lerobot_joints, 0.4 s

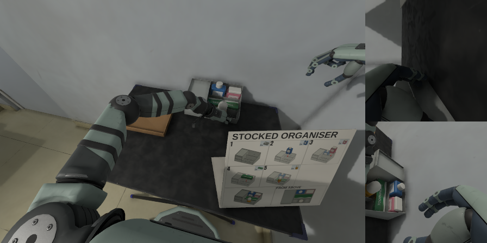R joints 161 43 23 83 18 -49 -77, 555 -292 1090, 24 7 -97, 61 77 21, 40, tips 12 13 105, 20 66 106, 6 65 105, -8 34 55. L joints 90 13 75 70 28 -4 -135, 617 -61 763, 55 -4 -83, 10 100 1, 81, tips 11 12 103, 20 -89 104, 5 -89 105, -8 -34 55. Torso joints 595. Base. Head 13 51. Camera 128 15 1322, 61 14 -78, 22 -97 0
{"right_j1.pos": 160.9, "right_j2.pos": 43.2, "right_j3.pos": 22.9, "right_j4.pos": 82.8, "right_j5.pos": 18.2, "right_j6.pos": -48.5, "right_j7.pos": -76.8, "right_grip.pos": 50, "right_thumb_x.pos": 12.0, "right_thumb_y.pos": 12.9, "right_thumb_z.pos": 104.7, "right_index_x.pos": 20.1, "right_index_y.pos": 65.7, "right_index_z.pos": 105.7, "right_middle_x.pos": 5.6, "right_middle_y.pos": 65.5, "right_middle_z.pos": 105.3, "right_ring_x.pos": -8.3, "right_ring_y.pos": 33.7, "right_ring_z.pos": 55.1, "left_j1.pos": 89.7, "left_j2.pos": 12.9, "left_j3.pos": 75.4, "left_j4.pos": 70.4, "left_j5.pos": 28.1, "left_j6.pos": -3.7, "left_j7.pos": -135.4, "left_grip.pos": 100, "left_thumb_x.pos": 11.2, "left_thumb_y.pos": 11.6, "left_thumb_z.pos": 102.7, "left_index_x.pos": 20.2, "left_index_y.pos": -89.1, "left_index_z.pos": 104.2, "left_middle_x.pos": 4.7, "left_middle_y.pos": -89.0, "left_middle_z.pos": 105.3, "left_ring_x.pos": -8.1, "left_ring_y.pos": -33.9, "left_ring_z.pos": 55.0, "t1.pos": 595.5, "forward.pos": 0.0, "left.pos": 0.0, "turn_left.pos": 0.0, "pan.pos": 12.9, "tilt.pos": 51.3}

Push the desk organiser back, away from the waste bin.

{"right_j1.pos": 160.9, "right_j2.pos": 43.2, "right_j3.pos": 22.9, "right_j4.pos": 82.9, "right_j5.pos": 18.2, "right_j6.pos": -48.5, "right_j7.pos": -76.8, "right_grip.pos": 50, "right_thumb_x.pos": 12.1, "right_thumb_y.pos": 12.4, "right_thumb_z.pos": 104.6, "right_index_x.pos": 20.0, "right_index_y.pos": 66.4, "right_index_z.pos": 105.6, "right_middle_x.pos": 5.5, "right_middle_y.pos": 65.4, "right_middle_z.pos": 105.2, "right_ring_x.pos": -8.3, "right_ring_y.pos": 33.7, "right_ring_z.pos": 55.2, "left_j1.pos": 89.7, "left_j2.pos": 12.8, "left_j3.pos": 75.3, "left_j4.pos": 70.0, "left_j5.pos": 27.9, "left_j6.pos": -3.9, "left_j7.pos": -135.6, "left_grip.pos": 100, "left_thumb_x.pos": 8.0, "left_thumb_y.pos": 10.4, "left_thumb_z.pos": 102.9, "left_index_x.pos": 20.2, "left_index_y.pos": -89.2, "left_index_z.pos": 104.7, "left_middle_x.pos": 5.6, "left_middle_y.pos": -89.6, "left_middle_z.pos": 105.4, "left_ring_x.pos": -8.1, "left_ring_y.pos": -34.3, "left_ring_z.pos": 55.6, "t1.pos": 595.5, "forward.pos": 0.0, "left.pos": -0.1, "turn_left.pos": 0.0, "pan.pos": 12.9, "tilt.pos": 51.3}
